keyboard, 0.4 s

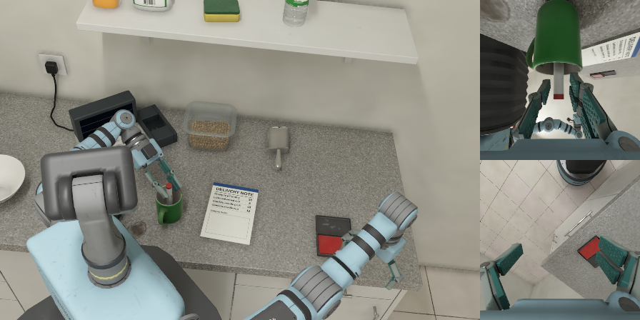R 381 1012 575, 0 100 0, -66 0 76, 120. L -123 1103 858, 62 53 -58, 68 0 73, 34. Camera 1228, 5 75 66, 100 -7 0

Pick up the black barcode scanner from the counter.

L> a16 r32 w15 i1 z39
